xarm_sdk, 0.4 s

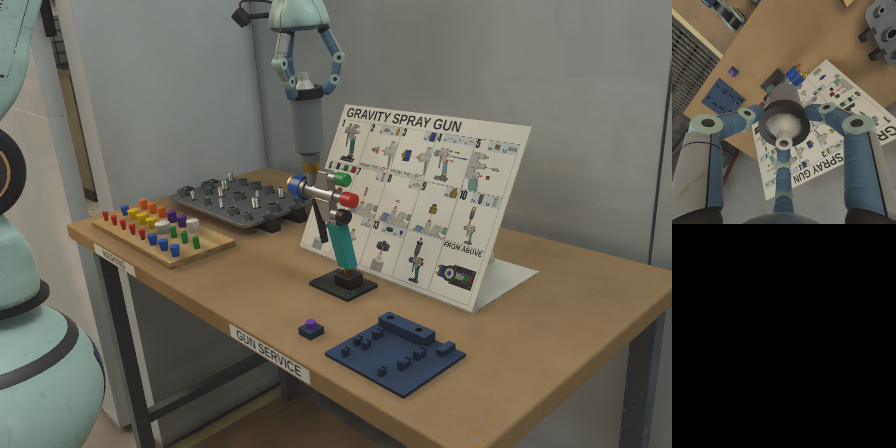R 470 -38 1119, -1 -2 -100, 96 26 -2, 53, tips 0 -34 146, 30 17 146, -31 17 146. Base. Camera -192 -827 1268, 63 70 -35, 72 -69 -7
arm.set_servo_cartesian([470.0, -38.5, 1119.0, -179.0, 0.8, 105.3])
arm.set_gripper_position(317)
arm.move_thumb(0.0, -34.0, 146.1)
arm.move_index(29.8, 16.8, 145.8)
arm.move_middle(-30.7, 17.1, 145.8)
base.move(0.0, 0.0, 0.0)

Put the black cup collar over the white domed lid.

arm.set_servo_cartesian([470.1, -38.1, 1117.7, -179.1, 0.8, 54.3])
arm.set_gripper_position(228)
arm.move_thumb(0.0, -21.9, 142.6)
arm.move_index(15.3, 9.2, 140.9)
arm.move_middle(-16.2, 6.4, 140.7)
